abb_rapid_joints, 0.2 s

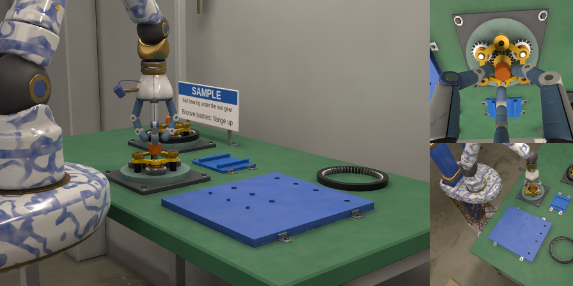R joints -21 23 1 114 0 43 -34, 446 151 925, 0 1 -100, 58 82 0, 36, tips 0 -26 146, 23 13 146, -23 13 146. Torso joints 531. Base. Camera -350 -1003 1223, 63 74 -22, 76 -65 0
MoveAbsJ [-20.7,23.1,0.6,113.5,0.3,43.4,-34.0], vmax, fine, tool0;
g_MoveTo 36.3;
Set_thumb [0.0,-26.0,146.4];
Set_index [23.0,12.8,146.4];
Set_middle [-22.5,13.3,146.3];
Set_torso [530.8];
Set_base [0.0,0.0,0.0];

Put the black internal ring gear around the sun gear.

MoveAbsJ [-21.0,23.5,0.1,113.7,0.6,42.9,-34.2], vmax, fine, tool0;
g_MoveTo 37.5;
Set_thumb [0.0,-26.7,146.5];
Set_index [22.8,12.8,146.5];
Set_middle [-23.5,13.3,146.3];
Set_torso [547.1];
